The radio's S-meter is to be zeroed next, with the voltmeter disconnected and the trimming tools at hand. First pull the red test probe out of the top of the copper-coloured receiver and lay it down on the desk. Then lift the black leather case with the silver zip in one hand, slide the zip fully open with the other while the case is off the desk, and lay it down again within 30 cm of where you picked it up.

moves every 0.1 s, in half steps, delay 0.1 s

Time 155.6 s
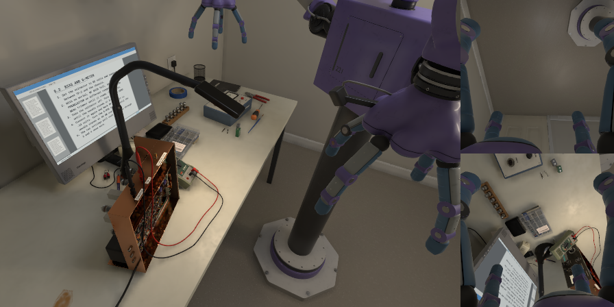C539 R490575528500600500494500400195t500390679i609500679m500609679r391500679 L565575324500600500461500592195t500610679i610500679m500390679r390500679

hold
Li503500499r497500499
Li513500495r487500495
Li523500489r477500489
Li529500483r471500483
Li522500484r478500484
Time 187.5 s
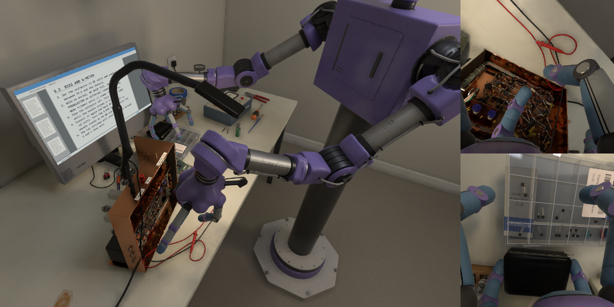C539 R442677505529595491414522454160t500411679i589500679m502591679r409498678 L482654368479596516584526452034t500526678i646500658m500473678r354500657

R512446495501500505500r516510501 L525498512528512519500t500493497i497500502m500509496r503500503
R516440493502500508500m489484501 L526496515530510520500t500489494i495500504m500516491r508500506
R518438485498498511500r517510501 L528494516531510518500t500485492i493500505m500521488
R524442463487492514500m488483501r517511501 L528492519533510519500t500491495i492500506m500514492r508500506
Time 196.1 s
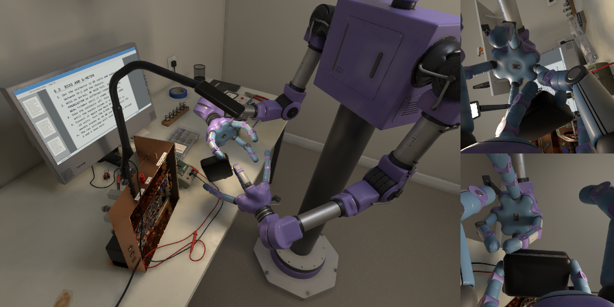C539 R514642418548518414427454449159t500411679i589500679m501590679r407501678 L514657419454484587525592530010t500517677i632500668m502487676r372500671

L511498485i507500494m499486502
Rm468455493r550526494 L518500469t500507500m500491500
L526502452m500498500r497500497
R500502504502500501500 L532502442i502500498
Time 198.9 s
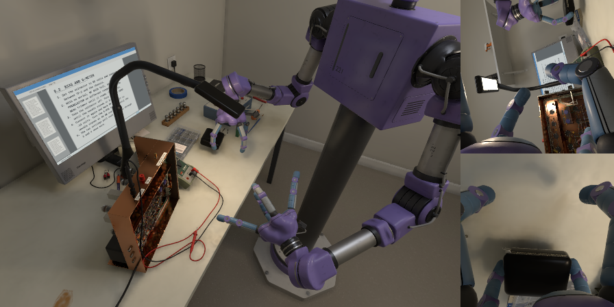C539 R508678490501600494420498440158t500411679i589500679m502589679r408500678 L530655390454484587525592530040t500530679i644500660m500470679r357500660

R496530507504500493500
R499534502501500494500
R500528500500500496500
R500518500
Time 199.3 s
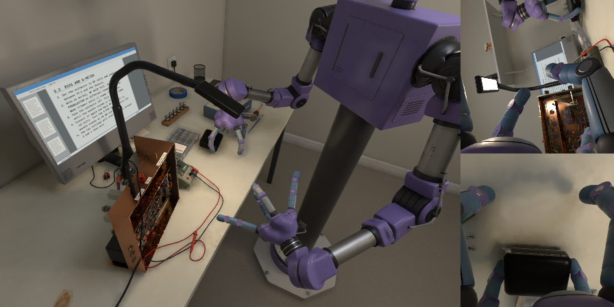C539 R507684493504600499419503441158t500411679i589500679m503589679r408500679 L530655390454484587525592530040t500530679i644500660m500470679r357500660

R498512499
R501508498
hold
hold
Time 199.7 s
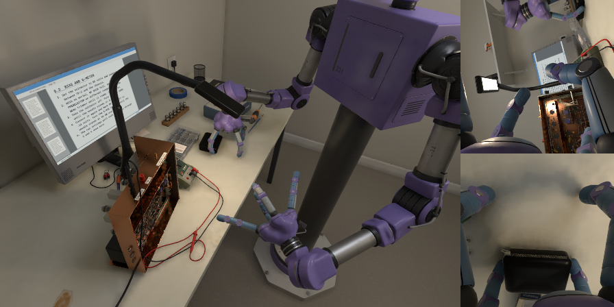C539 R507686493505600500419504441158t500411679i589500679m503588679r408500678 L530655390454484587525592530040t500530679i644500660m500470679r357500660

Rt500492500i508500500m497509500r494500501
Rt500480500i520500500m496524499r480500500
Rt500483500i519500500m496528498r478500499
Rm499519498
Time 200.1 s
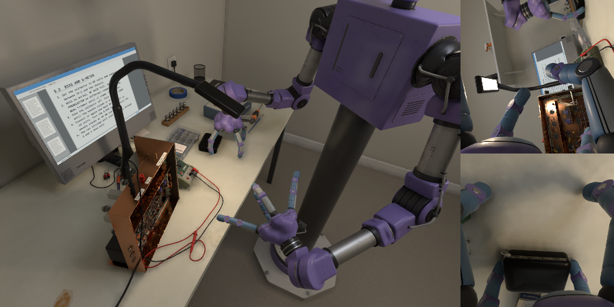C539 R507686493505600500419504441177t500401679i599500679m500598679r400500680 L530655390454484587525592530040t500530679i644500660m500470679r357500660

Rt500497500m501501500r499500500
Rt500498500m501494502r504500501
Rm501494501r504500501
hold
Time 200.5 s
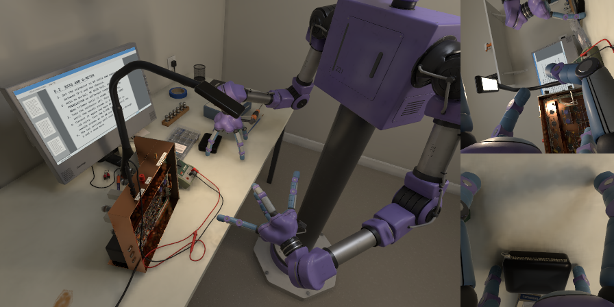C539 R507687493505600499420504441195t500390679i610500679m499612679r388500679 L530655390454484587525592530040t500530679i644500660m500470679r357500660

hold
R500492500
R497482501499500502500
R496464500499500506500
R495446501498500508500
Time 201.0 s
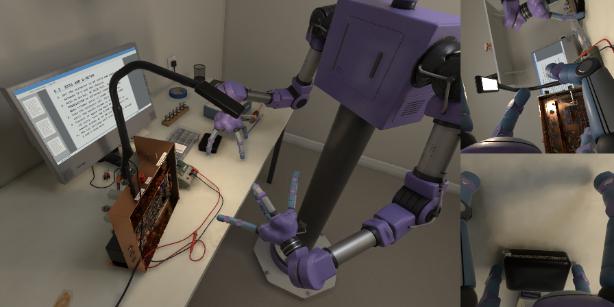C539 R507685493504600499420503441195t500390679i610500679m500609679r390500679 L530655390454484587525592530040t500530679i644500660m500470679r357500660

R493434508497500510500
R488428512497500510500
R487426514497500510500
R486428515496500511500
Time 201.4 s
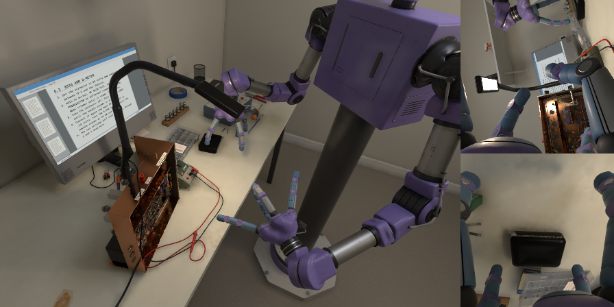C539 R505672494497600497419496441195t500390679i610500679m500609679r390500679 L530655390454484587525592530040t500530679i644500660m500470679r357500660

R488438516497500510500
R490452513498500508500
R493468508
R496480507499500502500
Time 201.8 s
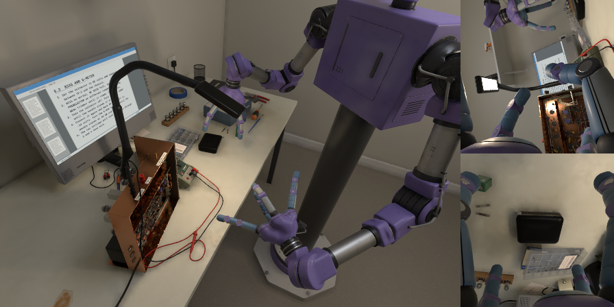C539 R503658497489599495420489441195t500390679i610500679m500610679r390500679 L530655390454484587525592530040t500530679i644500660m500470679r357500660

hold
hold
R500500500
hold
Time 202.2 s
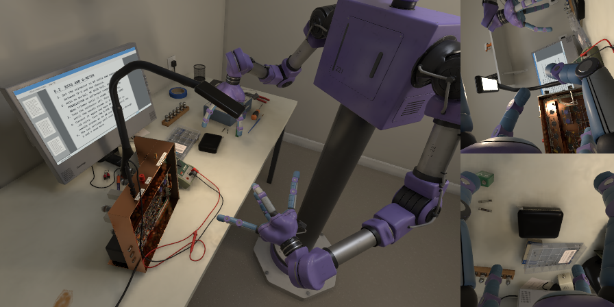C539 R502656498488599495420488441195t500390679i610500679m500610679r390500679 L530655390454484587525592530040t500530679i644500660m500470679r357500660

hold
hold
hold
hold
